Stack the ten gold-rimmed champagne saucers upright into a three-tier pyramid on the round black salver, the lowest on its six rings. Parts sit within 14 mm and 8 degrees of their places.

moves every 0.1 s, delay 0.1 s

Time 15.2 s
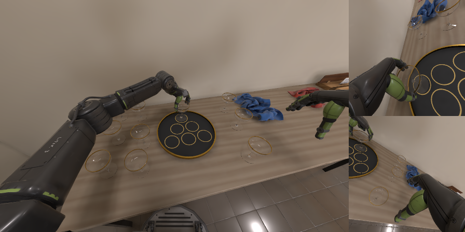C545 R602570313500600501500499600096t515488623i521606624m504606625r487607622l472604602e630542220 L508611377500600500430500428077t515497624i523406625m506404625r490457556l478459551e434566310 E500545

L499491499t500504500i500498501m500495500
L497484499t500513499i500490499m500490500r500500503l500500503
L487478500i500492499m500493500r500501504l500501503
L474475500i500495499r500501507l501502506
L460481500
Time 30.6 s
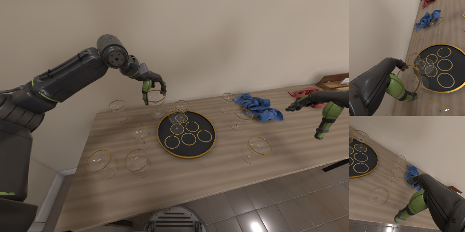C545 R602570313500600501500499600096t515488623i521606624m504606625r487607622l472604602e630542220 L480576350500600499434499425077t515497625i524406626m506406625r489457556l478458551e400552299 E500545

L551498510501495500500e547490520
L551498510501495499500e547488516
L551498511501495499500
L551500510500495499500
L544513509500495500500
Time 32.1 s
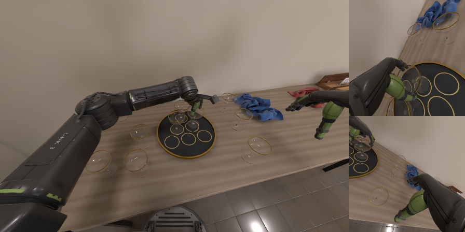C545 R602570313500600501500499600096t515488623i521606624m504606625r487607622l472604602e629542220 L525607360500600499451500413077t516497625i524406626m506406625r489457556l478458551e440562311 E500545

hold
hold
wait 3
L498497498
hold
L499498499
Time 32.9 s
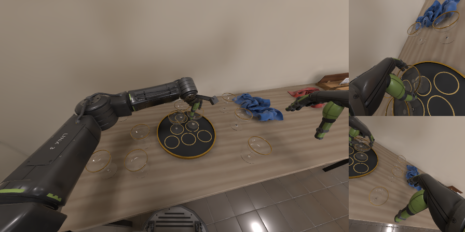C545 R602570313500600501500499600096t515488623i521606624m504606625r487607622l472604602e629542220 L524607360500600500451500413077t516497625i524406626m506406625r489457556l478458551e440562311 E500545

hold
L499499499
L498502499t499487500i501507501m499507500
L498505499
L498506498
L498505498
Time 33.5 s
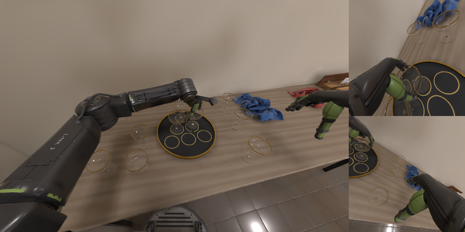C545 R602570313500600501500499600096t515488623i521606624m504606625r487607622l472604602e629542220 L524609360500600500451500413077t515497625i524407626m506406625r489457556l478458551e440563311 E500545

L498504499
L499504499
L499502499
L499501499t501487501
hold
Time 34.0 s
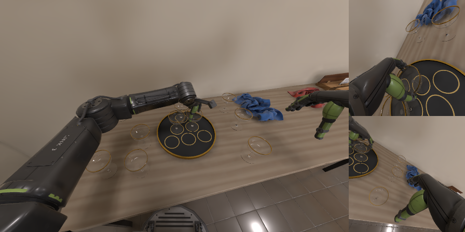C545 R602570313500600501500499600096t515488623i521606624m504606625r487607622l472604602e630542220 L524612360500600500451500413077t514498624i525407626m506406625r489457556l478458551e439565311 E500545

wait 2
Lt501490501i499505501m500505500
L499499499t500497500i500502500m500502500
Lt500501500i500499500m500499500
L499498499t500503500i500497500m500497500
L499492499t500505500i500496500m500495500
L498484498t501512499i500489499m500489500r500502504l501502503
L491476494501501500500i500492499m500492500r500501503l500501503
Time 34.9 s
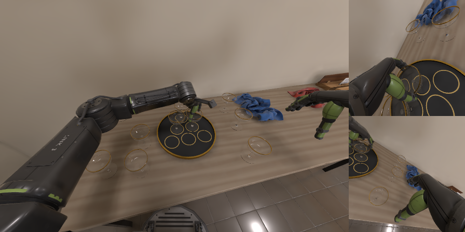C545 R602570313500600501500499600096t515488623i521606624m504606625r487607622l472604602e630542220 L524611360500600499451500413084t514502625i524403626m506402625r489457556l478458551e439564311 E500545

L481473488500503500500r500502507l501502505
L469478481500505500500r500500504e465489497
L460487474500507500500i499500500r500500504l500500502e455492493
L455494471499508500500r500500502l500500502
L455498472499508500500r500500502
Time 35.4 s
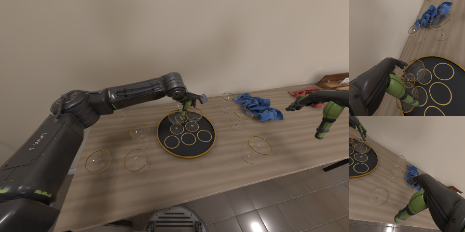C545 R602570313500600501500499600096t515488623i521606624m504606625r487607622l472604602e629542220 L512600352500600501445501416096t515512623i524395625m506394625r490459563l478460556e424559309 E500545

L456501472499509500500r500500502
L456501471499510500500l501500502
L455502471499510500500r500501501
L455502471500510500500
L455501472500511500500e458498465
